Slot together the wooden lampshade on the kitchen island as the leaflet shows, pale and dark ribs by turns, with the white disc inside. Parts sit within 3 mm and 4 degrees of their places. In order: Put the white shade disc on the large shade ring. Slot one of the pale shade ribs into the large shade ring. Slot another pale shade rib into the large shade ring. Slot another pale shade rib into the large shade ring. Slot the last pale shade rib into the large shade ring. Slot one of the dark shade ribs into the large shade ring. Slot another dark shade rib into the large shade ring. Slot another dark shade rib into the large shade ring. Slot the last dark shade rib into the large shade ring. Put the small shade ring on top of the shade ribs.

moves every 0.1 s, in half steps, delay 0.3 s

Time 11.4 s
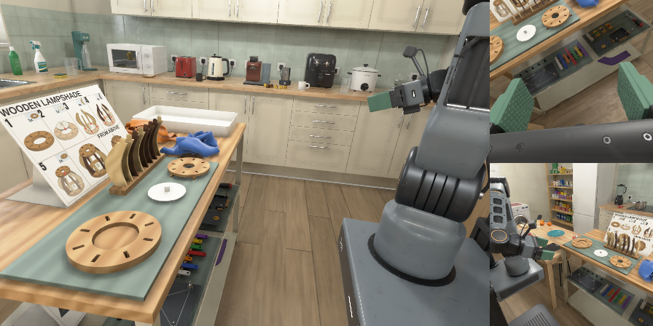C523 R586534440421541545552506585094e583476356

hold
B500500495
B500500483
B500500466
B500500451
B500500440
R503500500 B500500432
B500500429
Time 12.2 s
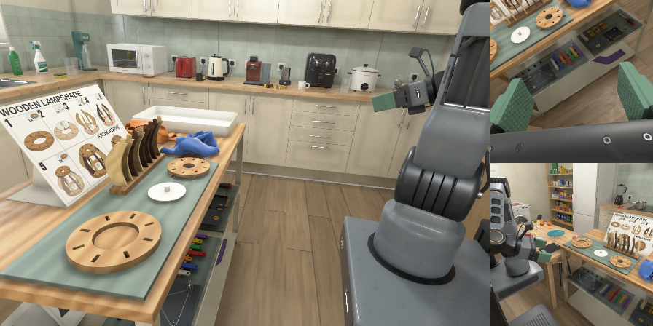C523 R591534441424541550557506582094e582476357

B500500432
B500500437
B500500447
B500500461
R499500501 B500500477
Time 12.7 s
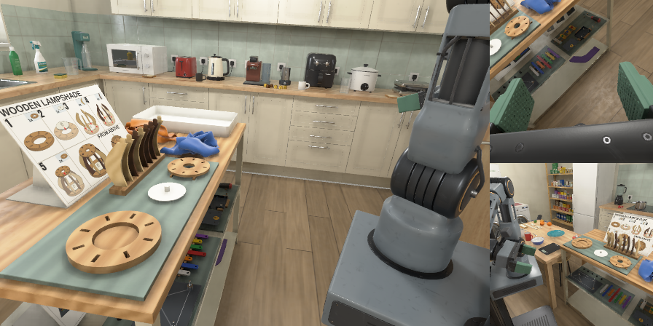C523 R611534442438541567575506565094e582476362

B502500492
R497500500 B512500500
B526500502
B540500501
B550500501
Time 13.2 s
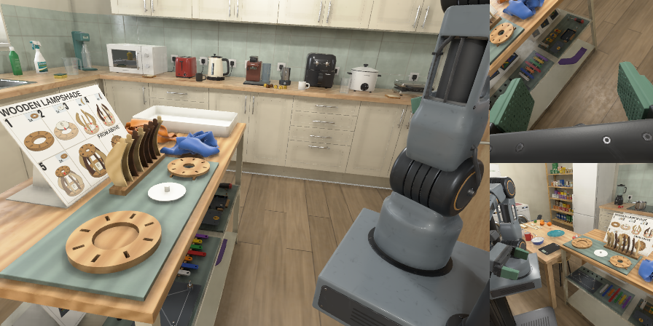C523 R619534441446541573582506557094e582476365

B557500501
B558500500
B556500500
B550500500
B538500500
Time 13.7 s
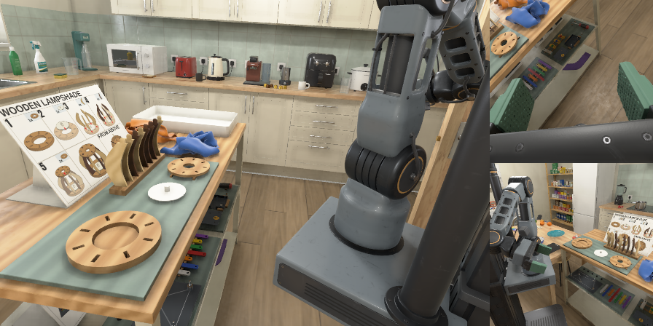C523 R598534455445541573582506557094e564476377

B523500500
hold
hold
hold
hold
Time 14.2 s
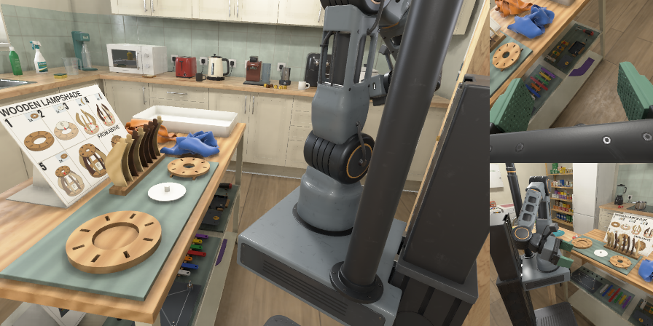C523 R582534467446541573582506557094e545476390

R477504523499494499460
R456510544498488494460
R434514559496484493460
R420514561496482493500
R410514556498480491500
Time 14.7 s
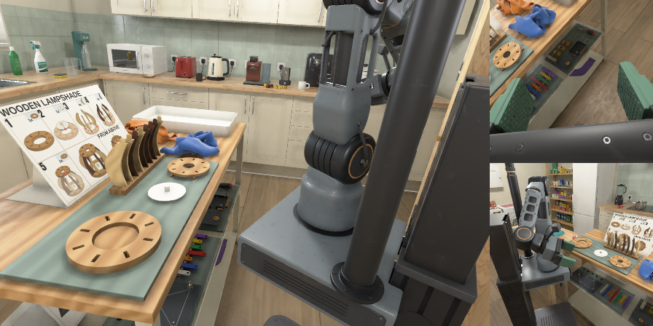C523 R579535470444542571580506560094e546476390

R405516550499480493460
R401516542498480494466
R399516537498480494500
R394516528498478494500
R393518521498478494500
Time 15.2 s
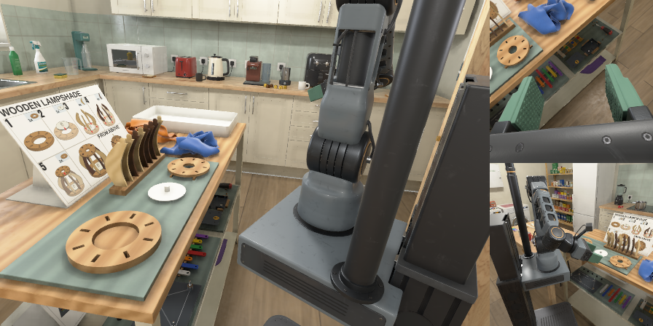C523 R556539485435548559569503573065e550476390

R390518512499480496500
R389520505499480496500
R388520498498480494500
R391520492498480494500
R392520484499480496500
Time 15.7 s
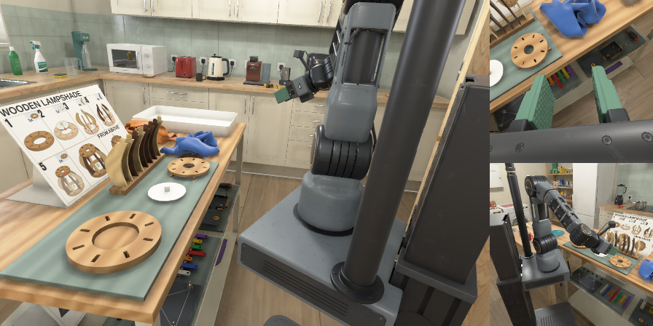C523 R528544491428553545554501584044e554475395

R394520477499480496500
R394520471499480496500
R394522466499480493500
R399524459499482493500
R402526453499482496500
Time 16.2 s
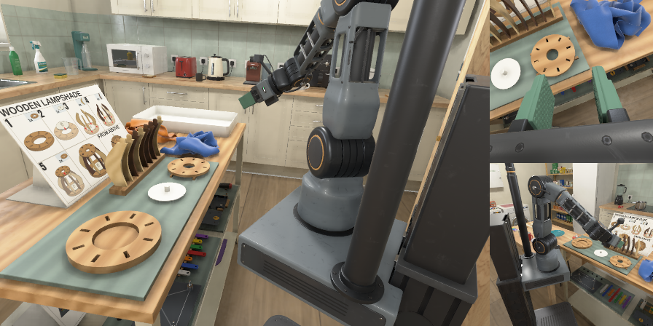C523 R499549487424557530538501593044e553476402

R405526448499482496500
R407526444499482493500
R412530437500482492500
R416532433499482493500
R420536432499484493500
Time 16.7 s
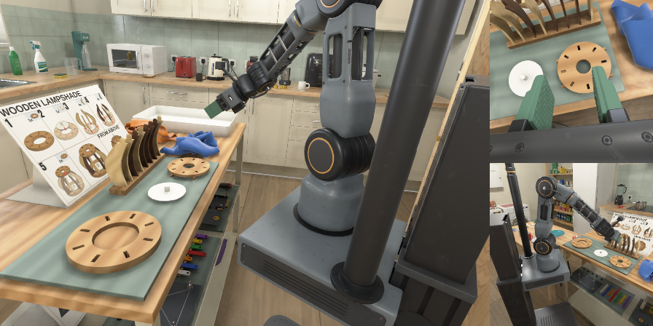C523 R475555477423562518523500597044e547477407

R426538429500486492500
R431546425501486489500
R438552424501486489500
R453562432499490487500
R468568443498494486500
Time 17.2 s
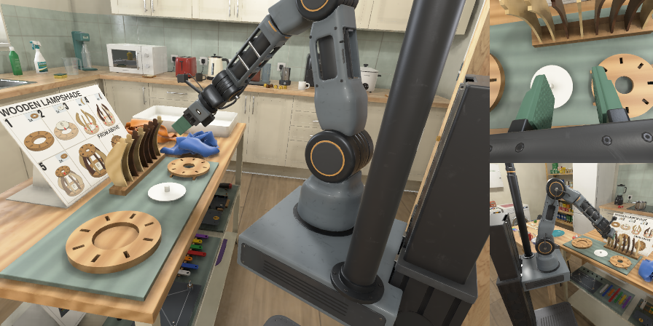C523 R453565459427568507509499600044e538479411

R488568462497500484500
R502560482498502486500
R505538493499502490500
R501514499
hold
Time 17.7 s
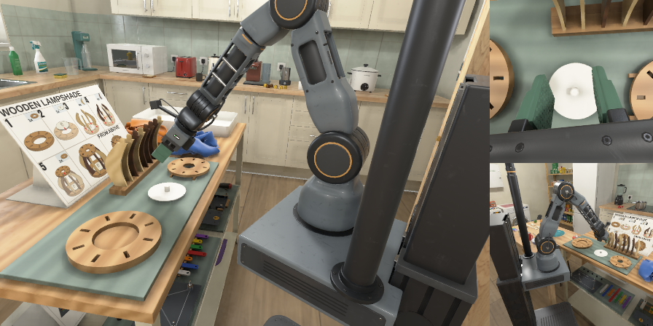C523 R442583443437577502502500600044e525483413

hold
R501518499
R502536496
R499546496
R499544496
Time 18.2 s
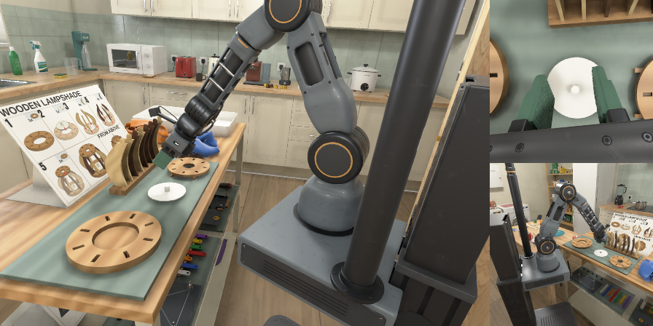C523 R442586442439579502503500600044e523484413

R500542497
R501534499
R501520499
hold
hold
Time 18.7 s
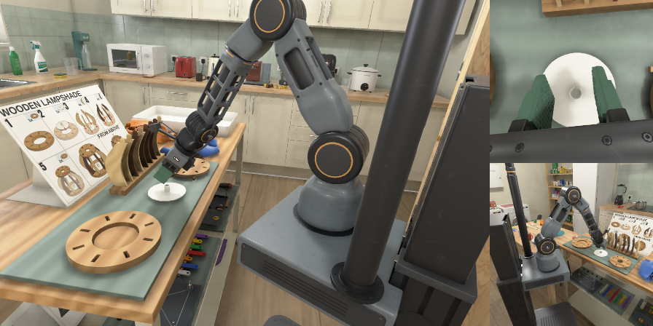C523 R442598441439579502503500600044e516489417

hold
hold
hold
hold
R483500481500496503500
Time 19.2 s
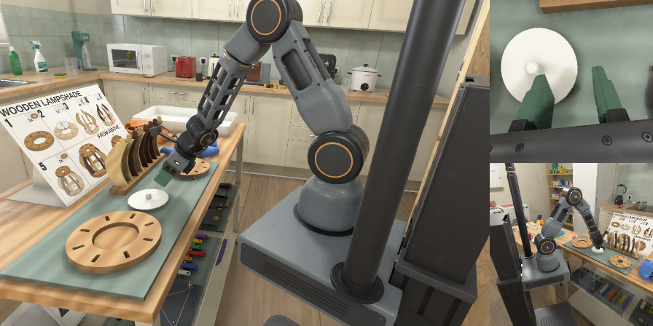C523 R443600441439579502503500600044e514490418

R467500463500490503500
R459500454500488500500
R463500455500486500500
R468498461500486500500
R475498469500488500500
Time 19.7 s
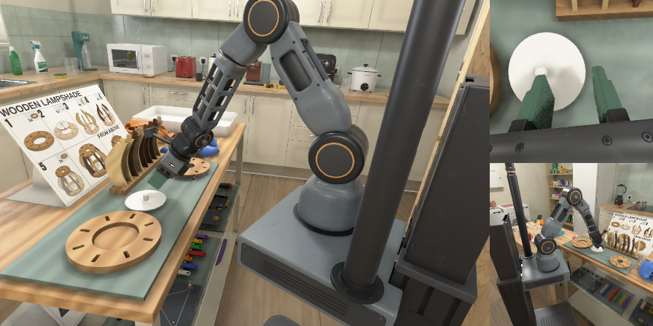C523 R438600436438579499498500600044e512491416

R484500482500492500500
hold
R500500500
hold
hold
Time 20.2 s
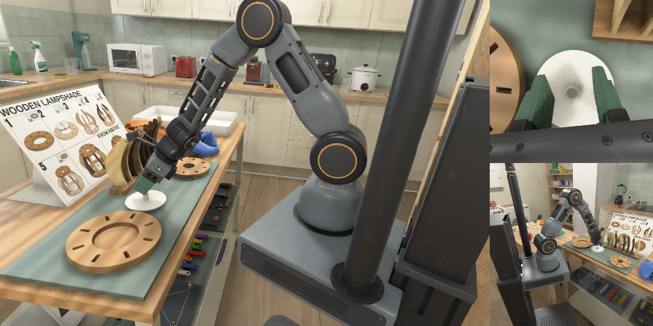C523 R431600428439579493488500599044e509492413

R497498497
R496498493
hold
R499500499
hold
hold
